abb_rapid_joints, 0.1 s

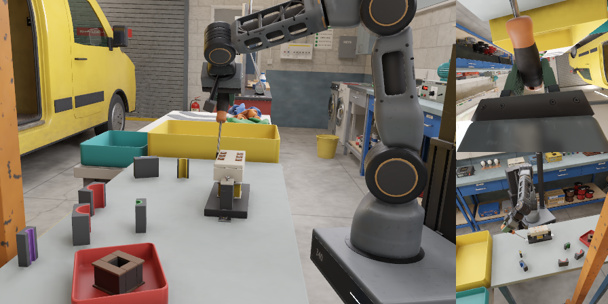R joints 27 2 106 -51 69 -84, 365 -308 204, -18 -72 -67, 97 -25 0, 33. Torso joints 375. Base. Camera 535 723 298, -17 -96 -22, -98 17 4
MoveAbsJ [27.1,2.5,105.6,-50.7,68.7,-84.4], vmax, fine, tool0;
g_MoveTo 32.7;
Set_torso [374.8];
Set_base [0.0,0.0,0.0];

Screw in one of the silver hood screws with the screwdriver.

MoveAbsJ [25.3,-2.2,114.0,-55.1,68.3,-79.0], vmax, fine, tool0;
g_MoveTo 0.0;
